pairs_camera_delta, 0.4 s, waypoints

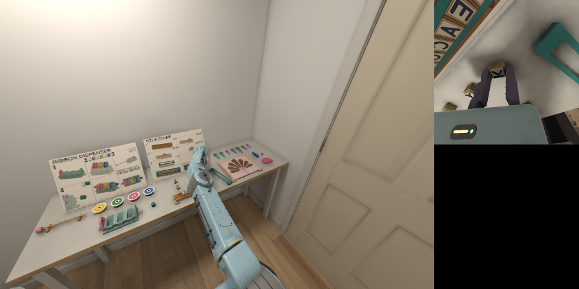R -107 197 1069, 0 76 65, 100 0 0, 26. Camera 729, 0 -86 -50

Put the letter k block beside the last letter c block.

position x=-5 y=-27 z=-26 rotation rx=-0.7 ry=-4.4 rz=-3.2 grip=-6
